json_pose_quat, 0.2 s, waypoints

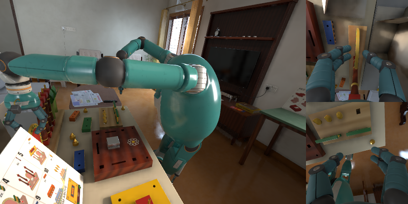R 384 -176 204, 0 0 -100, 14 -99 0, 67, tips 0 -43 145, 12 42 146, -12 41 146. L 630 339 196, 0 0 -100, 93 37 0, 26, tips 0 22 146, 12 -22 147, -12 -22 147. Base. Camera 241 795 539, -9 -92 -38, -99 5 12
{"right": {"position": [0.384, -0.176, 0.204], "rotation": [0.000, 0.997, 0.072, -0.002], "gripper": 0.067, "thumb": [0.000, -0.043, 0.145], "index": [0.012, 0.042, 0.146], "middle": [-0.012, 0.041, 0.146]}, "left": {"position": [0.630, 0.339, 0.196], "rotation": [0.002, -0.560, -0.829, 0.001], "gripper": 0.026, "thumb": [0.000, 0.022, 0.146], "index": [0.012, -0.022, 0.147], "middle": [-0.012, -0.022, 0.147]}, "base": [0.000, 0.000, 0.000]}

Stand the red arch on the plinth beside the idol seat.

{"right": {"gripper": 0.068, "index": [0.012, 0.042, 0.147], "middle": [-0.012, 0.042, 0.147]}, "left": {"position": [0.630, 0.338, 0.189], "gripper": 0.017, "thumb": [0.000, 0.016, 0.146], "index": [0.012, -0.017, 0.147], "middle": [-0.012, -0.017, 0.147]}}
